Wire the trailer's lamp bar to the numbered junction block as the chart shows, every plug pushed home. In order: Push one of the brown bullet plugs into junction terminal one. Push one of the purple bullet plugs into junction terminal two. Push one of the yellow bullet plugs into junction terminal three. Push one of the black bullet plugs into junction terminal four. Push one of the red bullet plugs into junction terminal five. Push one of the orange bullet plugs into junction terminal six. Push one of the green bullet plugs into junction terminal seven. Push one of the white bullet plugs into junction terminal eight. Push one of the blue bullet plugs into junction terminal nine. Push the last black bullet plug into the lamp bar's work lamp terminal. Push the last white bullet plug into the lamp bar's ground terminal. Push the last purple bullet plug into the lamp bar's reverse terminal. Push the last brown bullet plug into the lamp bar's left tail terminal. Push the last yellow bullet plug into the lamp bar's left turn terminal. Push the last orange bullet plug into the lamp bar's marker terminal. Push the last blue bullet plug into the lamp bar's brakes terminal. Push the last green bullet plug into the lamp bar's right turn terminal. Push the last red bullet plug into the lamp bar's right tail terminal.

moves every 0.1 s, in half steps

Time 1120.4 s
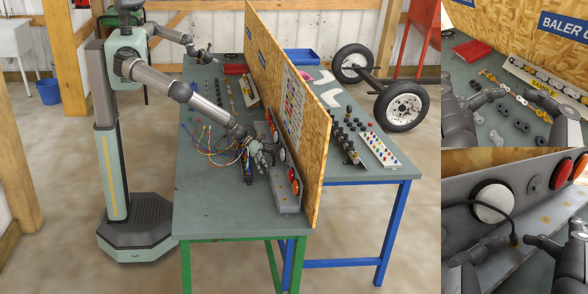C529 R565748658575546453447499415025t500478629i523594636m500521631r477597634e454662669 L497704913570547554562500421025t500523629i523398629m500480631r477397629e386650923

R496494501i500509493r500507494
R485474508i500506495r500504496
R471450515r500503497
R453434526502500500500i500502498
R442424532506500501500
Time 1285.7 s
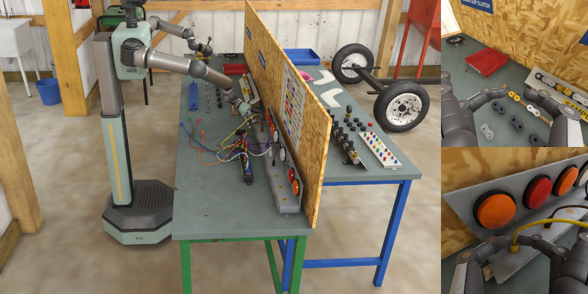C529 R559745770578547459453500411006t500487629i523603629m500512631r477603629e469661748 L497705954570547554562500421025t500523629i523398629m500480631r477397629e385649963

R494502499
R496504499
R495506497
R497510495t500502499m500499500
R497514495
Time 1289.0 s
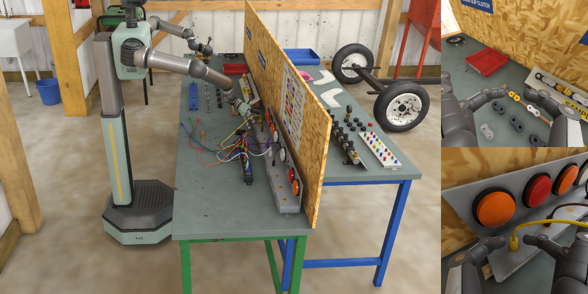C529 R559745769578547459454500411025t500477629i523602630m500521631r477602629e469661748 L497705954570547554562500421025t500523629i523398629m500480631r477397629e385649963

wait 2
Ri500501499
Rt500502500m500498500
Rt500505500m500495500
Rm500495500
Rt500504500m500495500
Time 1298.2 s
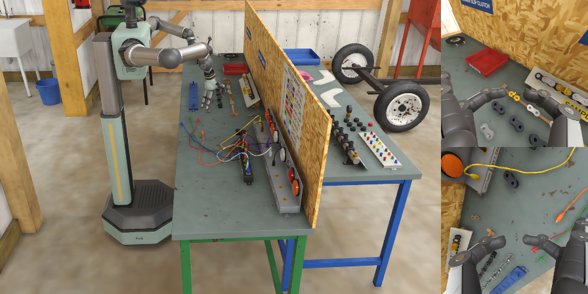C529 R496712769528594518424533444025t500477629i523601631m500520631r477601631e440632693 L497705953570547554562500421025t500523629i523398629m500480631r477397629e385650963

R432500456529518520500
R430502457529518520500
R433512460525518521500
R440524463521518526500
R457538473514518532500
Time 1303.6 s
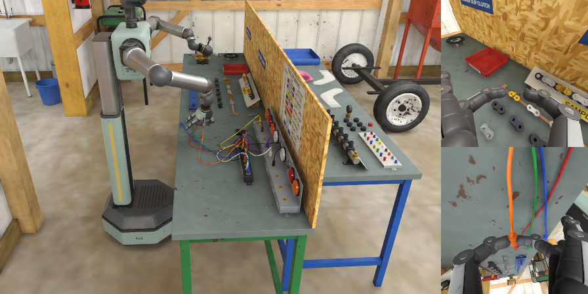C529 R475746757485588546401490487008t500485629i523583643m500510631r477585642e430649685 L497704953570547554562500421025t500523629i523398629m500480631r477397629e385650963

Ri500495502r500495503
R498494499i500496502r500494503
R498470499499498494500
R498440500497496486500
R496422501499494478500
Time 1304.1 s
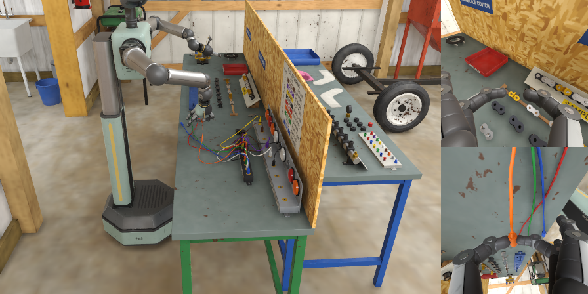C529 R475737757490589544401497485008t500485629i523578645m500510631r477579645e427647683 L497705953570547554562500421025t500523629i523398629m500480631r477397629e385650963

R496414499503492470500
R496422499507494468500
R498432499508494465500t500513492m500480486r500499500
R500442498508494465500t500511493m500482488
R501444496508496465500
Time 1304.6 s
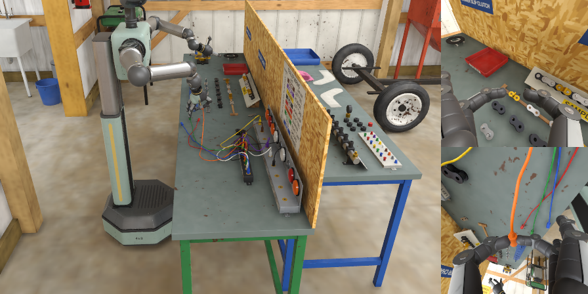C529 R475718757516585549406529480007t500485629i523578645m500510631r477578645e408645675 L497704953570547554562500421025t500523629i523398629m500480631r477397629e385650963

R503448495508496463500
R507450494504496464500
R517448492502496465500
R528450489498498464500
R551462482490500465500
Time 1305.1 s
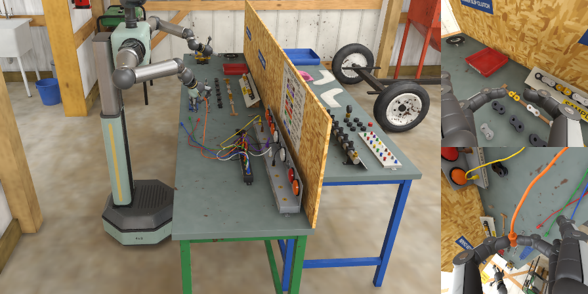C529 R481705755543575550422559478007t500485629i523578645m500510631r477578645e392647672 L497704953570547554562500421025t500523629i523398629m500480631r477397629e385650963

R574476472484502469500
R587488467481502472500
R591496466477502473500
R589500467473502473500t500514491m500479485
R585498468471502474500t500516490m500475482
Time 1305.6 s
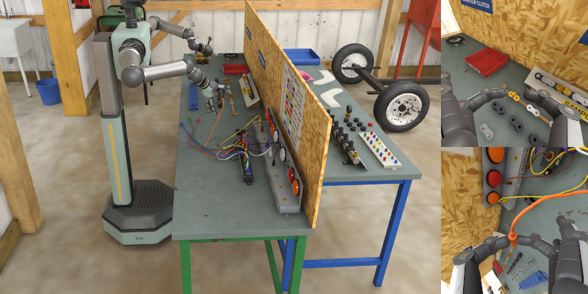C529 R506703745562570534439571465007t500485629i523578645m500510631r477578645e401646673 L497705953570547554562500421025t500523629i523398629m500480631r477397629e385650963

R583498468470504476500t500518487m500473478e557488515
R581498471470504478500t500520485m500470474e556482520
R581498471470504478500t500522483m500468470
R579500471469504481500t500523482m500467468
R576500474467504483500
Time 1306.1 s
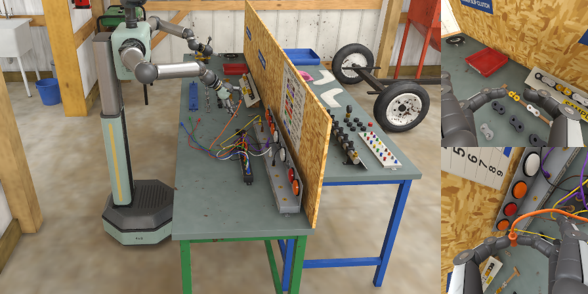C529 R529703737576564513451569446007t500485629i523578645m500510631r477578645e416643678 L497704953570547554562500421025t500523629i523398629m500480631r477397629e385650963

R574500472465504484500
R574498472465506484500t500524482m500465467
R572500475466508485500
R573500477466508487500
R569506478465508490500t500524481m500464466e566494546
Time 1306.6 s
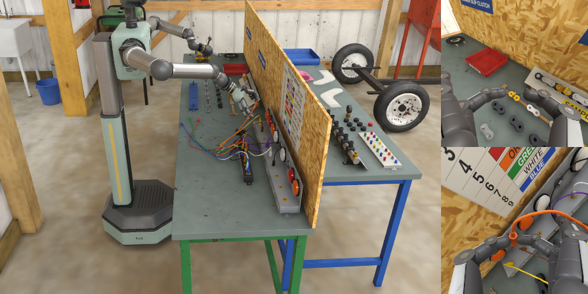C529 R550703729583554489456554429007t500486629i523578645m500510632r477578645e432642686 L497704953570547554562500421025t500523629i523398629m500480631r477397629e385650963

R559520478464508494500
R551534482465508500500
R534548488466508506500
R521556495465508508500
R508560498465506510500
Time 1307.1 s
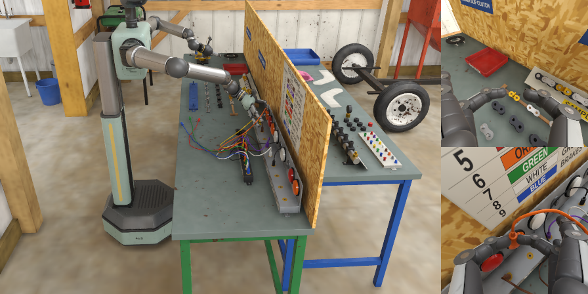C529 R561716725580550467449527418007t500486629i523578645m500510632r477578645e448644700 L497705953570547554562500421025t500523629i523398629m500480631r477397629e385650963

R502568500465504510500t500523483i500499500m500465469r500499500
R500574500466502506500r500499501
R500578500470500503500t500520486i500497501m500469475r500496502
R498570500480500501500t500517488i500495502m500473479r500495502
R498552500t500514491i500497501m500478484r500496501
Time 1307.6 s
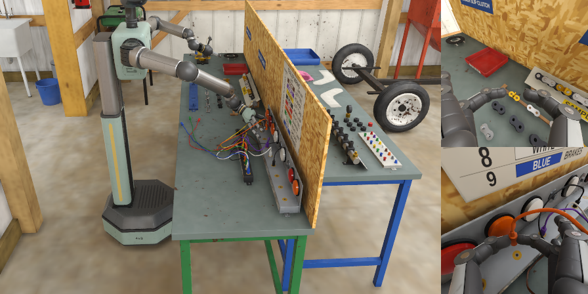C529 R562735725578543454447503415007t500485630i523574647m500510633r477574647e459653714 L497705954570547554562500421025t500523629i523398629m500480631r477397629e385650963

R496530499i500499500r500501500
Ri500502499r500503499
Ri500503499r500503499
hold
R498502499
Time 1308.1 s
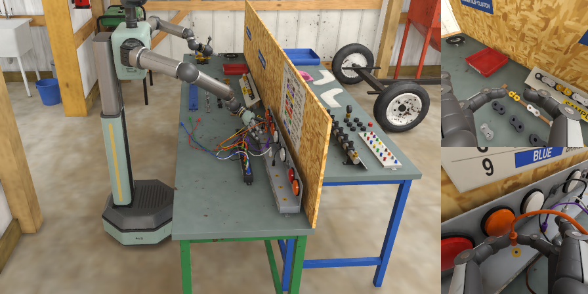C529 R561738725578543454447504415007t500485630i523576646m500510633r477576646e459655716 L497704953570547554562500421025t500523629i523398629m500480631r477397629e385649963

R498520499495500505500
R496536499492500508500i500501499r500501499
R496536501495500505500
R496528499499500502500
R498518499
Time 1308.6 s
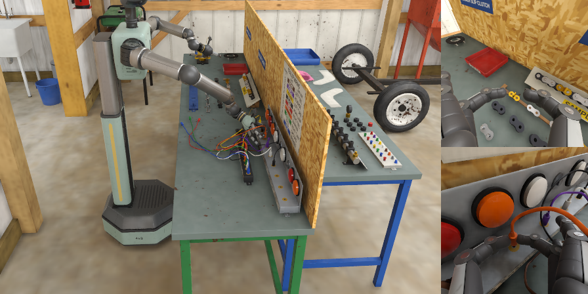C529 R561746725576544452447498415007t500485630i523577645m500510633r477577645e461660719 L497705954570547554562500421025t500523629i523398629m500480631r477397629e385650963

R498512500
R498508499
R498508499t500517489m500474481
R498508499t500519487m500471477
R498508499t500521485m500469474
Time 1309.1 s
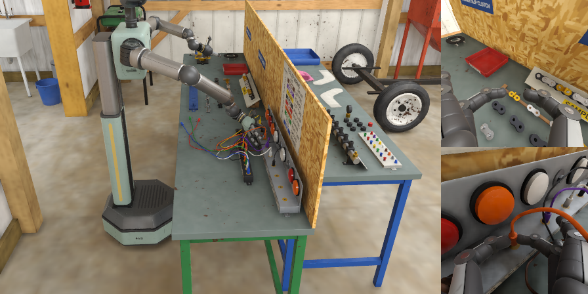C529 R561747725576544452447498415007t500485630i523577645m500510632r477577645e461661721 L497705954570547554562500421025t500523629i523398629m500480631r477397629e385650963

Rt500523483m500466470
Rt500525481m500464466
Rt500525479m500463463
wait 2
R497508497
R497510497
R498510499
R498512499
R497514497
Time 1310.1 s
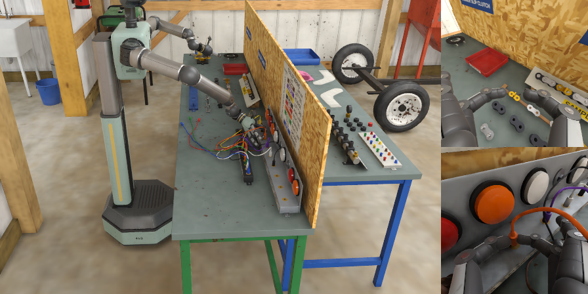C529 R561748725576544452447498415007t500486630i523577645m500510632r477577645e461661721 L497705954570547554562500421025t500523629i523398629m500480631r477397629e385650963

R497514497
R497514497
hold
R497512497
R495514497
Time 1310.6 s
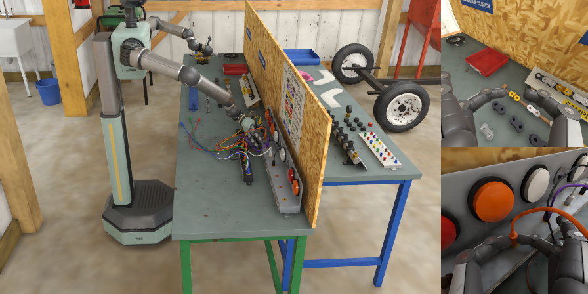C529 R561749725576544452447498415007t500486630i523577645m500510632r477578645e461662721 L497705954570547554562500421025t500523629i523398629m500480631r477397629e385650963

R495516497
hold
hold
R495518497
R495520497
hold
R495522497
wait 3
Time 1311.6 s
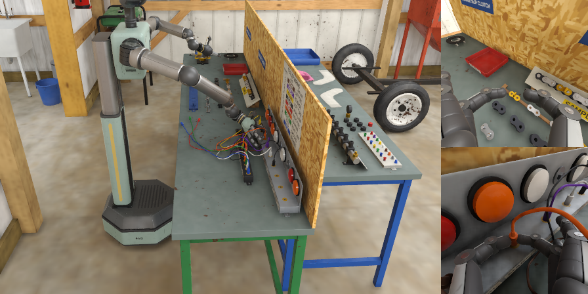C529 R561749725576543452447499415007t500486630i523577645m500510632r477578645e461662722 L496705954570547554562500421025t500523629i523398629m500480631r477397629e386650963

R495516497t500523482i500503499m500466468r500502499
R495510497t500512491i500513494m500480484r500512494
R497506497t500498498i500520489m500501495r500520488
R498502499t500492500i500517489m500510498
R496500499t500490501i500512491m500512499r500515489
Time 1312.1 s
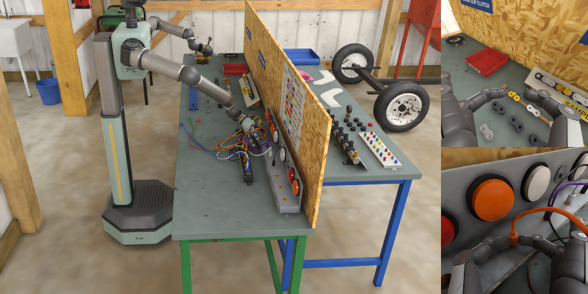C529 R561750725576545452447498415014t500482629i523596635m500515630r477595635e461662721 L497705953570547554562500421025t500523629i523398629m500480631r477397629e385650963

R496494499t500491500i500508493m500511501r500511491
Rt500493500m500504501r500510492
Rt500497499r500508493
Rt500501500m500499500
hold
Rr500501500
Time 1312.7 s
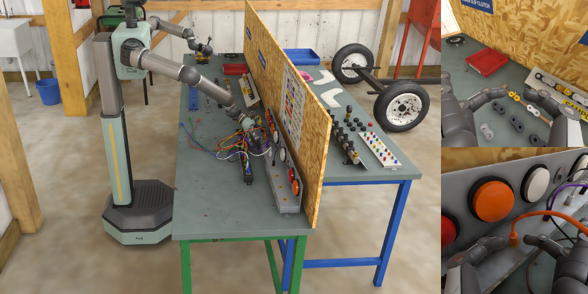C529 R561749725576544452447498415027t500477629i523602629m500521631r477608624e461662721 L497705954570547554562500421025t500523629i523398629m500480631r477397629e385649963

Rr500499501
Rt500501500r500498502
R495500497r500498503
Rr500497503
Rr500497503
hold
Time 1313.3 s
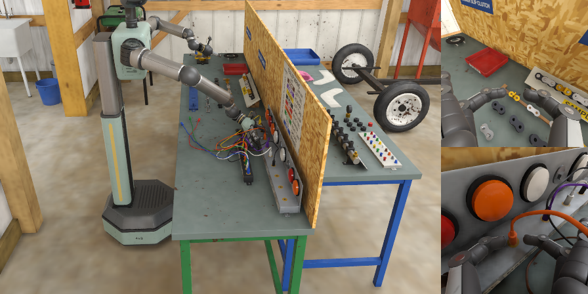C529 R561749725576544452447498415026t500477629i523602629m500521631r477603629e461662721 L497705954570547554562500421025t500523629i523398629m500480631r477397629e385649963

hold
hold
R487472505
R475446514
R460430522502500501500
R446428533504500507500
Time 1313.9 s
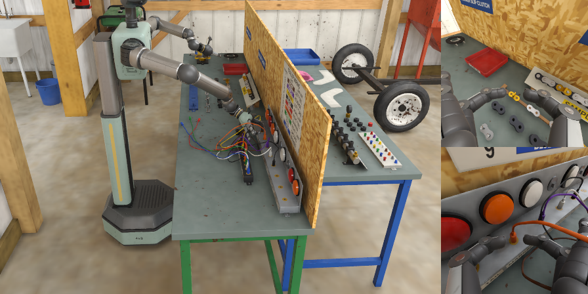C529 R556740728575545452447498415026t500478629i523602629m500521631r477602629e459656715 L497705953570547554562500421025t500523629i523398629m500480631r477397629e385649963

R442432549509500512500
R440440561512500518500e497498495
R445448571514502523500e513500522
R449452580514502523500e527484543
R452460577513502522500e532460550
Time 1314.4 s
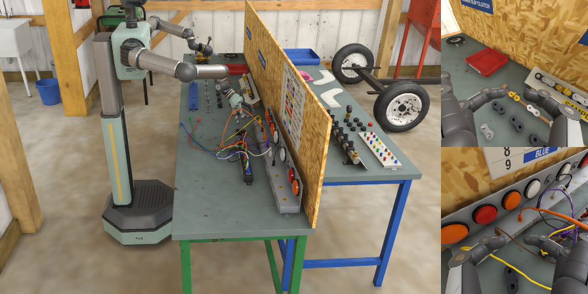C529 R541724746567562459448499414026t500478629i523602629m500521631r477602629e459653714 L497704953570547554562500421025t500523629i523398629m500480631r477397629e385649963

R458466565510502516500e531434554
R474480537504502509500e520448541
R488492511
hold
hold
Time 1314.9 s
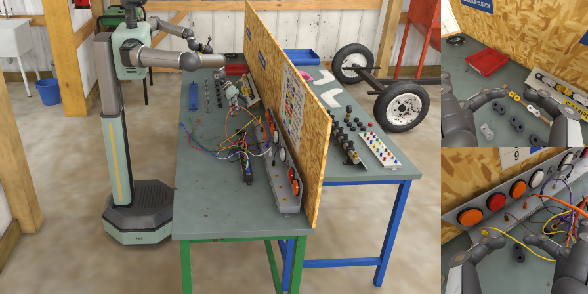C529 R535720755562568461448499415026t500478629i523602629m500521631r477602629e463643721 L497705954570547554562500421025t500523629i523398629m500480631r477397629e385650963

hold
hold
hold
R522506497497500495500e506498515
R547514491493500487500e512506524
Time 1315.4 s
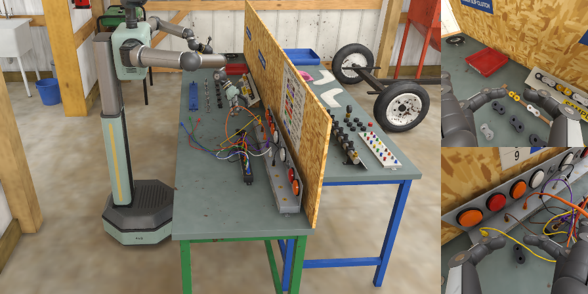C529 R537721755563567461448498415026t500478629i523602629m500521631r477602629e463643723 L497705954570547554562500421025t500523629i523398629m500480631r477397629e385650963

R567524488489500480500e514520532
R575536486488500474500
R568546482488500474500
R552554477489500478500
R536548479492498485500
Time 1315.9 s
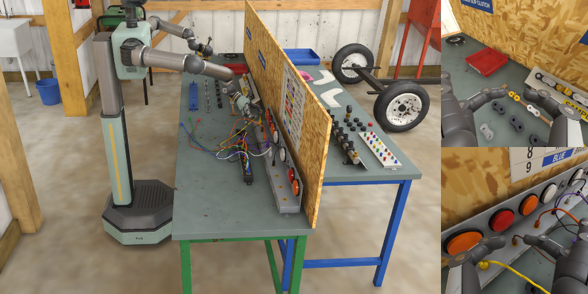C529 R555731751573549454447499415026t500478629i523602629m500521631r477602629e467651731 L497705954570547554562500421025t500523629i523398629m500480631r477397629e385649963

R523536482
R510520489
hold
hold
hold
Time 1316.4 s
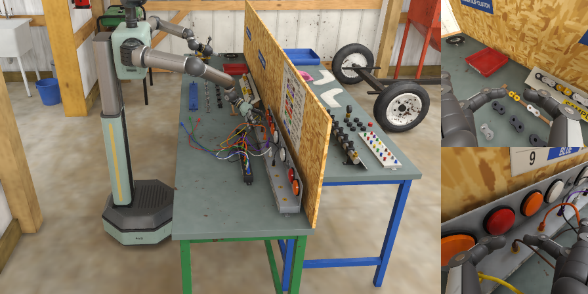C529 R558736749575547454448500415026t500478629i523602629m500521631r477602629e467654733 L497705954570547554562500421025t500523629i523398629m500480631r477397629e385649963

R501510496
R503520495
R503524495
R503524495
R503524495
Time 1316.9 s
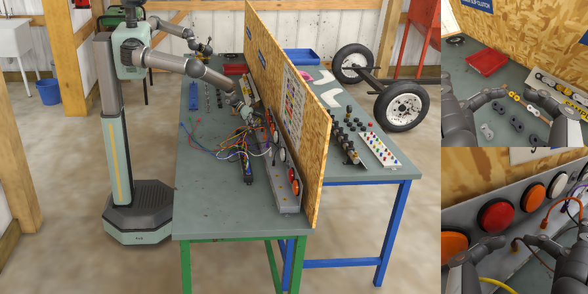C529 R560742748575547454448500415026t500478629i523603629m500521630r477602629e467656735 L497705954570547554562500421025t500523629i523398629m500480631r477397629e385649963

R503522497m500499500
R501514498
hold
hold
hold
Rt500503500m500497500
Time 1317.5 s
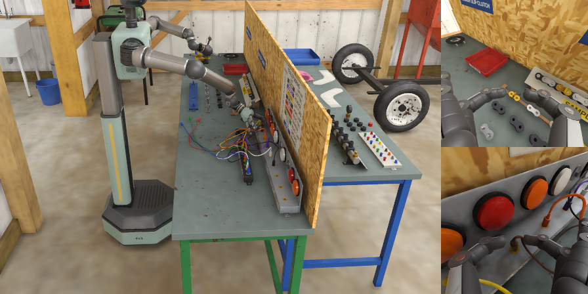C529 R560744747575547454448500415025t500478629i523603629m500521630r477602629e467658736 L497705954570547554562500421025t500523629i523398629m500480631r477397629e385649963

Rt500505500m500493500
Rm500495500
Rt500504500m500495500
Rt500503500m500495500
Rt500503500m500495500
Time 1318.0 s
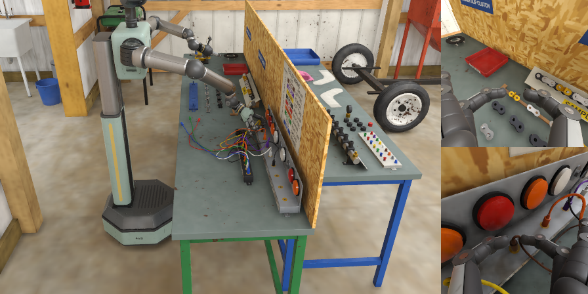C529 R560744747575547454448500415015t500483629i523603629m500516631r477602629e467658736 L497705954570547554562500421025t500523629i523398629m500480631r477397629e385649963

Rt500503500m500495500
Rt500504500m500495499
Rt500501498i500499501m500495497
Rt500506496i500497503m500487493r500498502
Rt500501500i500500501m500499499r500500499
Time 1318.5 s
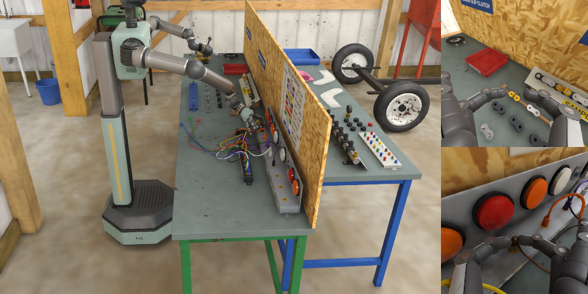C529 R560745747575547454448500415007t500487628i523602630m500511630r477602630e467658736 L497705954570547554562500421025t500523629i523398629m500480631r477397629e385649963

Rt500503499i500498501m500493497r500499500
Rt500508496i500495504m500487493r500497502
Rt500511493i500493506m500481488r500495504
Rt500510494i500494504m500484490r500495504
R498500499t500507496i500494504m500490495r500494504
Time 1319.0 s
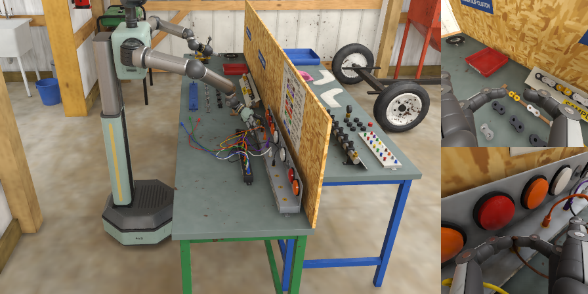C529 R560745748575547454448500415002t500488628i523593637m500508628r477592638e467658736 L497705954570547554562500421025t500523629i523398629m500480631r477397629e385649963

Rt500504498i500493505m500495499r500493505
Rt500500501i500493504m500501502r500495503
Ri500498501r500504497
Ri500505496r500509493
R500502498i500508495
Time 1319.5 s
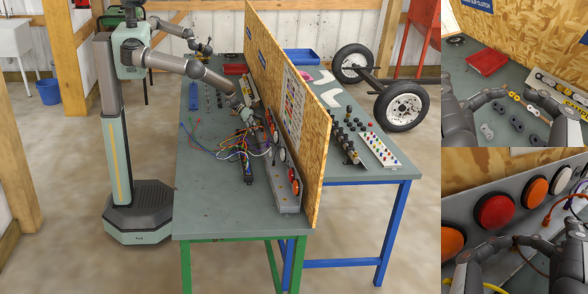C529 R560745748575547454448500415005t500488629i523590639m500511630r477591638e467658736 L497705954570547554562500421025t500523629i523398629m500480631r477397629e385649963

R500504498i500508494r500507495
R499504496i500506495r500505496
R499504496i500505496r500504497
R499506496r500503498
Ri500503498
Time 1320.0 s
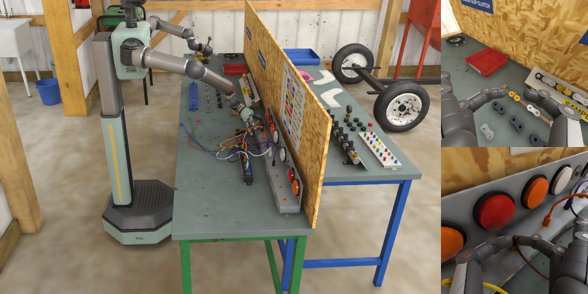C529 R560745748575547454448500415005t500488629i523598633m500511630r477599632e467658736 L497705954570547554562500421025t500523629i523398629m500480631r477397629e385649963

R497506497r500501499
Rr500501499
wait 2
R497508497
R497512497
R497514497
